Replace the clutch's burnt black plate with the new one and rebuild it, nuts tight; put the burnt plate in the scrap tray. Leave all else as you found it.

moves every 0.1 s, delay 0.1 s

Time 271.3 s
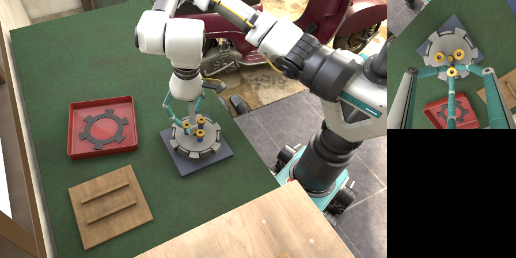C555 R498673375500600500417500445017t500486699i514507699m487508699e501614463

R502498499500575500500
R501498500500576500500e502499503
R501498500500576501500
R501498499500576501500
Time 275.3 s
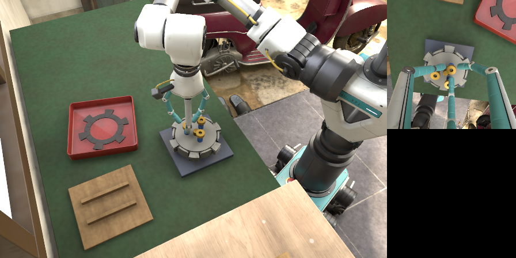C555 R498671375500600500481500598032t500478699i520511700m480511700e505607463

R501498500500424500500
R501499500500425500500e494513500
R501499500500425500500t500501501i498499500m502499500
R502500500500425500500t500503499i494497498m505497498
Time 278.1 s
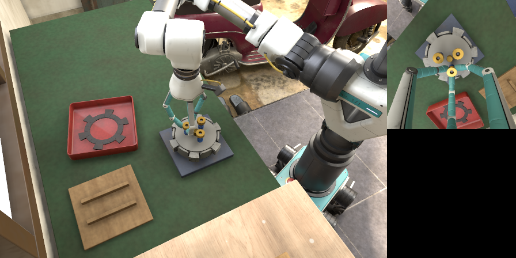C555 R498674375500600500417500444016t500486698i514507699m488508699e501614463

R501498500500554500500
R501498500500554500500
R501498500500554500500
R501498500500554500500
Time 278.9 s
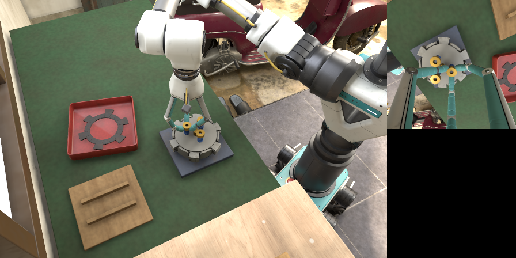C555 R498674375500600500423500564016t500486698i513508699m487507699e503612463

R501498500500554500500
R501498500500553500500
R501498500500553500500e502497501
R501497500500551500500
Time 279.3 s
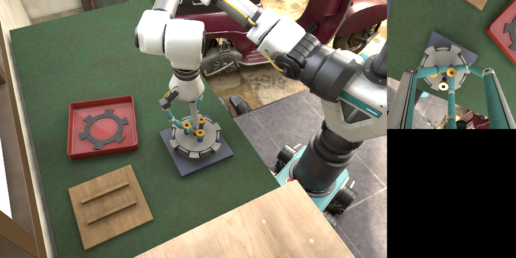C555 R498674375500600500476500597016t500486698i513508699m487507699e504609464

R501498500500546500500
R501497500500540500500
R501498500500536500500i458478477m541477477
R501498500500535500500e501499501
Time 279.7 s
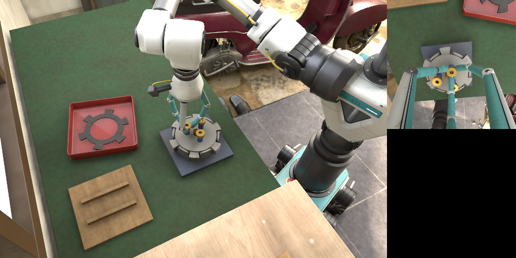C555 R498674375500600500529500596016t500486698i513508699m487508699e505607464

R502497501500535501500
R502497501500535501500
R502497501500535500500
R501498501500535500500
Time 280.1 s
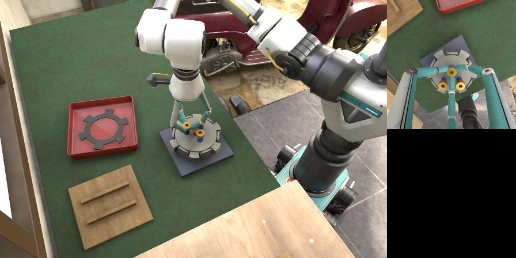C555 R498674375500600500565500576016t500486698i513507699m488508699e506605464

R501498501500535500500i456479476
R502497501500533500500e502498500
R502497501500529500500t500529488i456480476m539474477
R502497501500525500500
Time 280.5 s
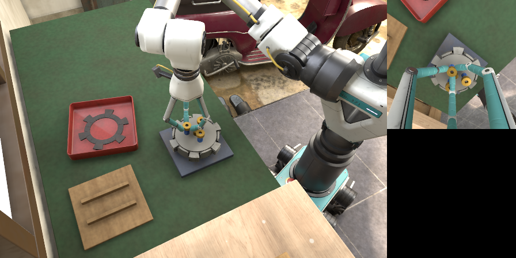C555 R498674375500600500590500544016t500486698i514506699m489509699e507604464

R502497501500522500500
R502498501500521500500i455482476m538473477
R502498501500521500500
R502497501500521500500
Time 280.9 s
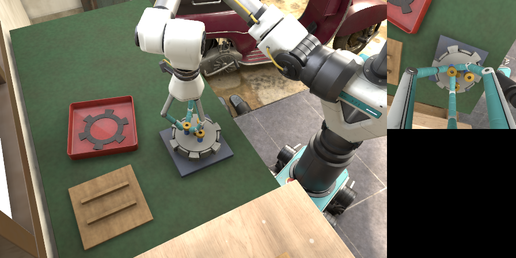C555 R498674375500600500598500518016t500486698i514506699m489509699e508602464

R502497501501521500500i454483476m537472477
R502497501501519500500
R502497501500515500500
R502497501500511500500i454484476m537471477
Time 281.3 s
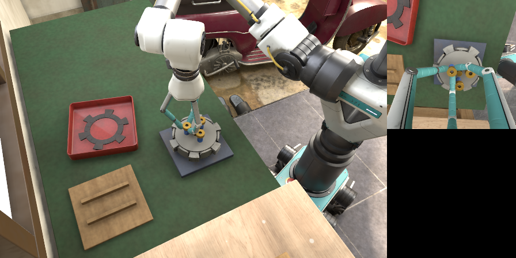C555 R498674375500600500600500495017t500486698i514506699m489510699e509600464

R502498501500508500500e498503501
R502497500500507500500
R502497500500507500500t501529488i453485476m536470477
R502497500500507500500
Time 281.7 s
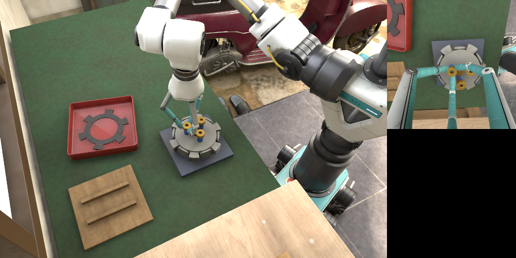C555 R498674375500600500599500486017t500486698i514506699m489510699e509600464

R502498500500507501500
R502497501500507501500
R502497501500507500500t501529488i452486476m536469477
R502497500500508500500
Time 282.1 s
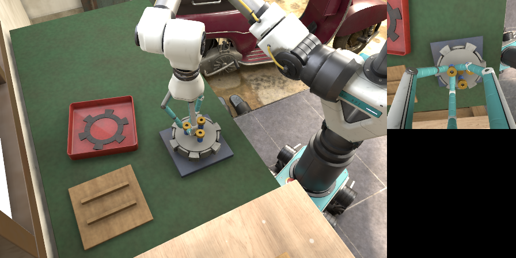C555 R498674375500600500598500478017t500486698i514506699m489509699e510599464

R502497500500508500500
R502497500500508500500
R502497500500507500500t501529488i452486476m536468477
R502497500500508500500
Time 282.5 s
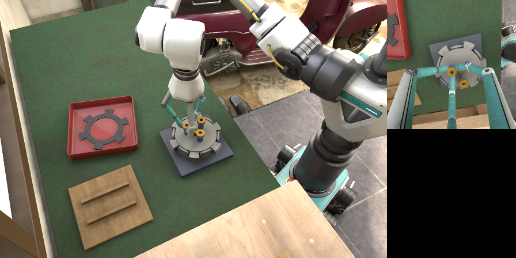C555 R498674375500600500595500469016t500486698i514507699m488509699e510598463

R502497500500508501500
R502498500500508501500
R502497500500507500500
R502497500500507500500t501529488i452487476
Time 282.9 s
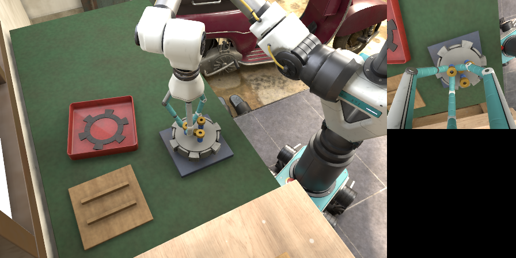C555 R498674375500600500592500461016t500486698i513507699m488509699e511598463

R502497500500508500500
R502497500500508501500
R502497500500508500500t501529488m535468476
R502497500500508500500
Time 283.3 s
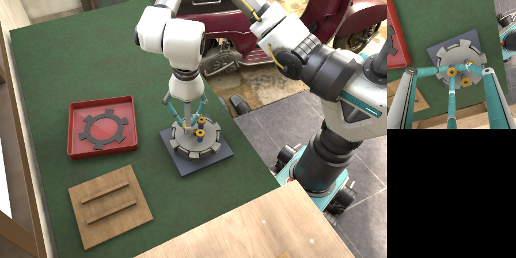C555 R498674375500600500589500454017t500486698i513507699m488509699e511597463

R502499500500499500500t501529488i451488475m535467476
hold
hold
hold
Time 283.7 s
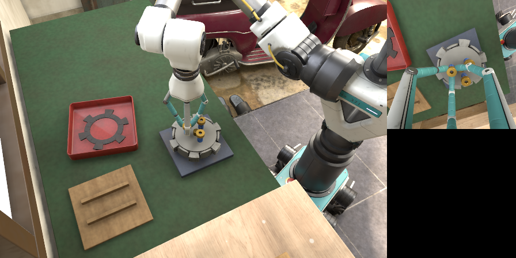C555 R498674375500600500589500454016t500486698i513508699m487508699e511597463

hold
Rt501521492i465489484m527479485
Rt500506498i489497497m508493497
Rt500499500i500501500m499500500
Rt500499500i501501500m499500500
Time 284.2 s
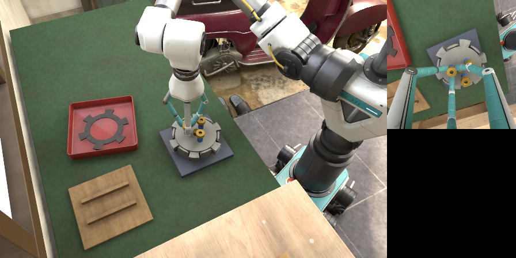C555 R498674375500600500589500454019t500484698i514507699m487509699e511597463

Rt500499500i501502500m498500500
R501498500t500499500i501502500m498500500
Rt500498500
hold
R502497500500497501500t500500499
R502489500500484501500t500502500
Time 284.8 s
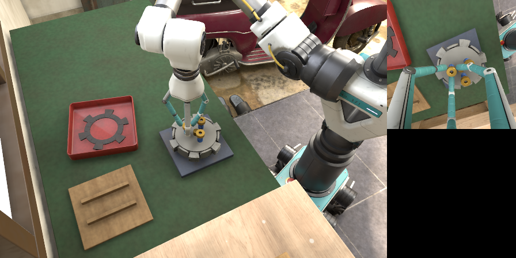C555 R498674375500600500589500455024t500481698i516510699m484509699e511597463

R504482499500468501500t500499501i503501500m497502500
R508482495500452500500t500497501
R513488492500441500500i503501500
R518494489500435500500t500497501e489508491
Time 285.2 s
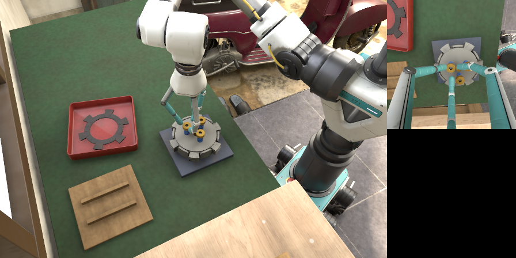C555 R500669374500600500600500501030t500479699i519511700m481511699e510597462

R520497488500433500500m499500500e489507490
R520498487500434500500e489506489
R518498488500441500500e491505489
R513499492500460500500
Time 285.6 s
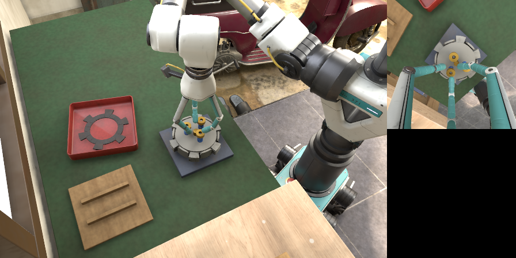C555 R506669369500600500571500571032t500478700i519511700m481511699e507598458

hold
hold
hold
hold
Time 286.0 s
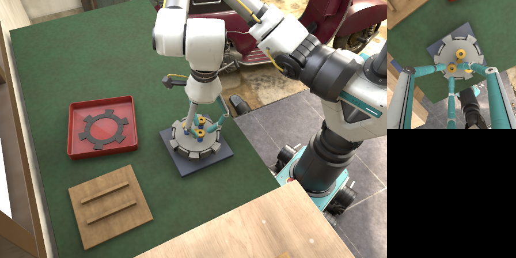C555 R508669368500600500557500582032t500478700i519511700m481511699e506598457

R501504500
R501509501
R501513501
R501512500
hold
